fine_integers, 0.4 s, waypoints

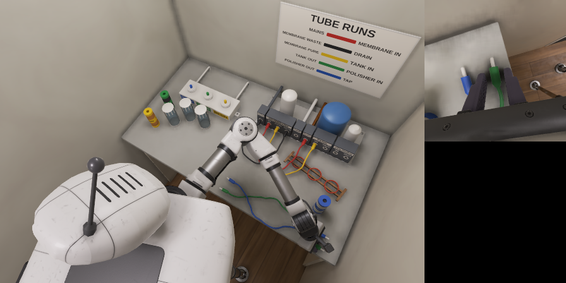R 276 -483 844, -18 -37 -91, -90 43 0, 28. Base. Camera 105 -271 1993, 43 22 -87, 20 -97 -15
27587,-48289,84358,14726,-23394,3132,2841,0,0,0

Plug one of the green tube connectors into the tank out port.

27587,-48288,83657,14736,-23383,3141,2841,46,-35,-1
